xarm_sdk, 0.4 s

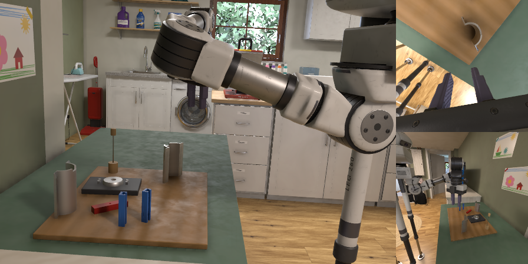R 483 -388 232, -1 0 -100, 59 -81 -1, 32. Base. Camera 671 621 372, -19 -96 -21, -98 18 5
arm.set_servo_cartesian([483.0, -387.8, 232.4, -179.7, 0.3, 36.1])
arm.set_gripper_position(251)
base.move(0.0, 0.0, 0.0)

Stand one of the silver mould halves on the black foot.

arm.set_servo_cartesian([550.4, -403.9, 164.9, -180.4, 0.2, 50.5])
